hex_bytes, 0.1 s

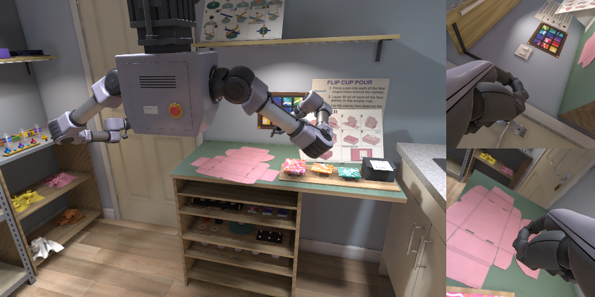R 277 433 1266, -7 100 5, -80 -8 60, 0, tips 33 78 96, 26 105 125, 5 44 75, -11 40 66, -27 37 61. L -431 440 1511, 38 66 65, -78 60 -16, 0, tips 33 -78 95, 26 -105 125, 5 -44 74, -11 -40 66, -27 -37 60. Base. Camera 1448, -1 36 93, 100 4 0

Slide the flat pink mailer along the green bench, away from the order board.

7F280C8678317D87FDFFF80080080080080080080080080080080080080080080088579287977484F847FFF800800800800800800800800800800800800800800800800800800
